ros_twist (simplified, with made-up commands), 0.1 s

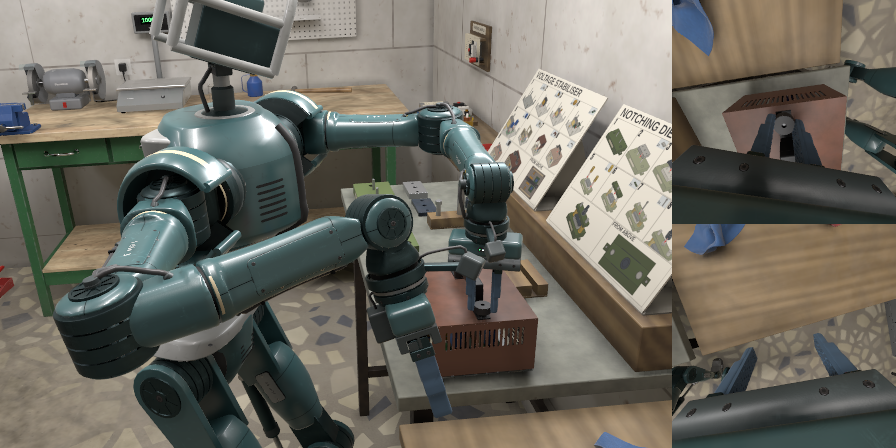R 443 -353 1053, 33 -11 -94, 31 -93 21, 80. L 474 -24 988, 1 0 -100, -100 0 -1, 25. Base. Camera 534 -976 1524, -28 88 -38, 96 29 -4

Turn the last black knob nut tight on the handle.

right_twist: {linear: {x: 0.000, y: 0.000, z: 0.000}, angular: {x: 0.00, y: 0.00, z: 0.00}}
right_gripper: {position: 0.080}
left_twist: {linear: {x: -0.003, y: 0.000, z: 0.000}, angular: {x: 0.01, y: 0.00, z: -0.72}}
left_gripper: {position: 0.019}
cmd_vel: {linear: {x: 0.000, y: 0.000}, angular: {z: 0.00}}
